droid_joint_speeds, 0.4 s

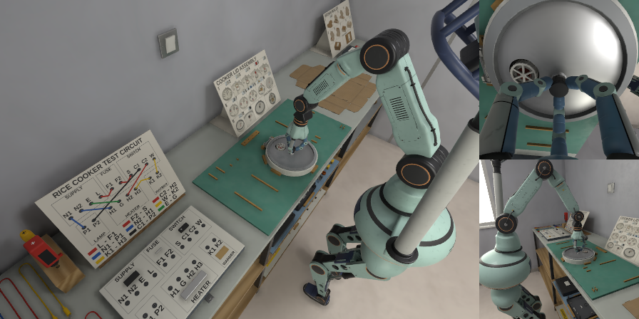R joints 7 29 115 6 28 -171, 427 -45 72, 1 4 -100, -93 36 0, 22, tips 0 -19 146, 16 9 146, -16 9 146. Torso joints 283. Base. Camera 98 824 967, 39 -55 -74, -79 -62 4

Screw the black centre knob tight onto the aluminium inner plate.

[0.00, 0.03, 0.00, 0.01, -0.03, -0.01, 0.95, 0.000, 0.000, 0.000, 0.000, 0.000, 0.000, 0.000, 0.000, 0.000, 0.000, 0.000, 0.000, 0.000]
